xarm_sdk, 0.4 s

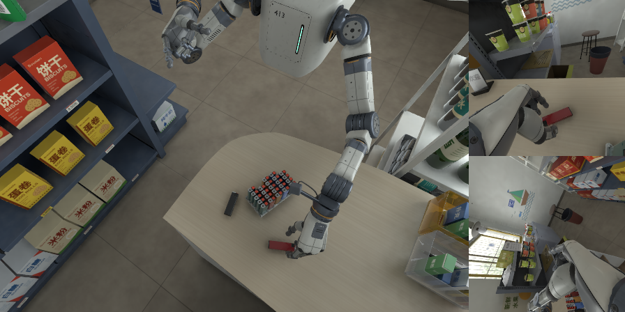R 429 -110 393, 46 88 10, 83 -39 -40, 72, tips 15 -12 123, 15 106 124, 6 43 74, -10 40 66, -21 39 60. L 608 322 39, 21 -32 -93, -89 -46 -4, 25, tips 15 -19 125, 15 -74 126, 6 -43 74, -10 -40 66, -22 -39 60. Camera 801 283 833, -38 -28 -88, -55 83 -2
right.set_servo_cartesian([428.6, -109.5, 393.2, -75.7, -65.5, -40.6])
right.set_gripper_position(636)
right.move_thumb(15.1, -12.3, 123.0)
right.move_index(15.4, 105.5, 123.8)
right.move_middle(5.7, 43.5, 74.1)
right.move_ring(-9.7, 40.3, 66.3)
right.move_little(-21.1, 38.9, 60.0)
left.set_servo_cartesian([608.1, 322.2, 39.2, -177.3, -22.2, -63.6])
left.set_gripper_position(221)
left.move_thumb(15.1, -18.9, 124.5)
left.move_index(15.2, -74.5, 125.5)
left.move_middle(6.4, -43.3, 74.1)
left.move_ring(-10.1, -40.5, 65.8)
left.move_little(-21.5, -39.3, 59.6)

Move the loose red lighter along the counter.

right.set_gripper_position(634)
right.move_thumb(14.9, -12.0, 123.1)
right.move_index(15.6, 105.6, 124.2)
right.move_middle(5.7, 43.5, 74.0)
right.move_ring(-9.8, 40.3, 66.2)
right.move_little(-20.9, 39.0, 60.0)
left.set_servo_cartesian([608.1, 322.2, 26.2, -177.3, -22.1, -63.6])
left.set_gripper_position(125)
left.move_thumb(15.1, -25.4, 124.0)
left.move_index(15.2, -69.0, 125.0)
left.move_middle(6.3, -43.3, 74.2)
left.move_ring(-10.2, -40.5, 65.4)
left.move_little(-21.6, -39.4, 59.6)
